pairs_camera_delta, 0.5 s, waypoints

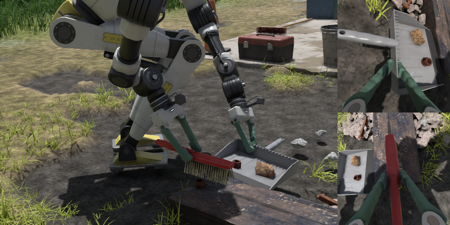R 68 121 1289, 53 85 3, -58 39 -71, 35. L 305 134 1570, 23 92 -33, -74 -6 -67, 2. Camera 724, -6 -95 -32

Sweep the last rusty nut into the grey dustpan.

R: position x=-24 y=+7 z=-26 rotation rx=+0.0 ry=+4.2 rz=+1.3 grip=-8 | L: position x=-7 y=+0 z=-7 rotation rx=-1.0 ry=+0.3 rz=+0.7 grip=-2
